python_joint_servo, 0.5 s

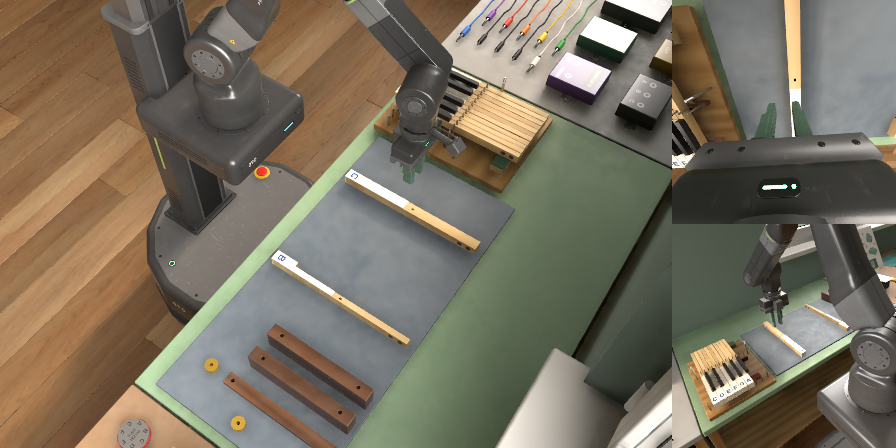R joints -14 36 97 0 46 13, 509 45 113, 1 1 -100, 1 -100 -1, 22. Torso joints 405. Base. Camera 918 -766 1258, -33 45 -83, 81 59 -1
arm.servo_j([-0.243, 0.633, 1.694, 0.006, 0.797, 0.229])
arm.gripper.move(0.022)
torso.move(0.405)
base.move(0.000, 0.000, 0.000)

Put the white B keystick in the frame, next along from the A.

arm.servo_j([0.018, 0.686, 1.594, -0.001, 0.855, -0.022])
arm.gripper.move(0.018)
